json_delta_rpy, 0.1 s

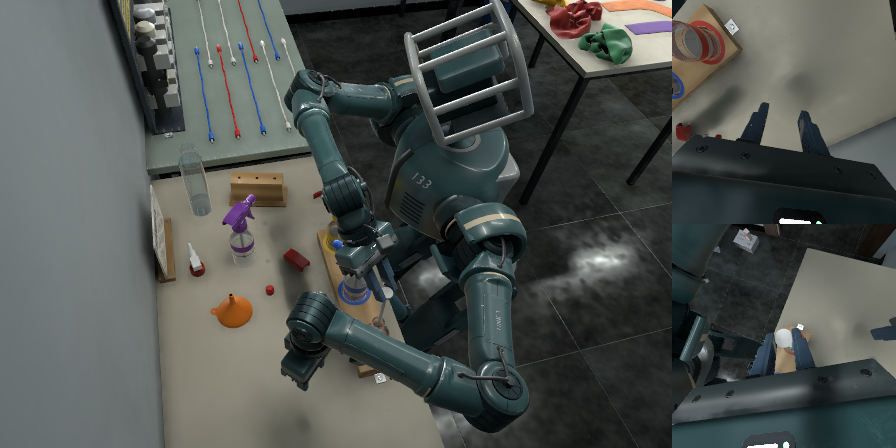R 259 256 272, -31 47 -83, 85 53 -1, 23. L 423 347 191, 0 0 -100, 74 68 0, 42. Base. Camera 514 711 1087, -20 -60 -78, -96 26 4

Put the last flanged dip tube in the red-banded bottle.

{"right": {"position": {"x": 0.3, "y": 0.2, "z": -16.8}, "grip": 0.17}}
